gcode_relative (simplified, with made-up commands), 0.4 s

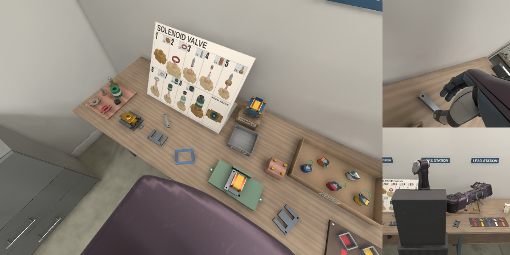R 538 -502 753, 1 1 -100, 44 -90 -1, 23, tips 13 21 105, 19 57 106, 5 57 105, -8 33 55, -17 32 50. Base. Camera 108 32 1235, 42 26 -87, 53 -85 0

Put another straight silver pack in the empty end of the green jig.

G91 G1 X3.4 Y-5.5 Z-11.5 A-0.1 B0.0 C-3.0 S22.6
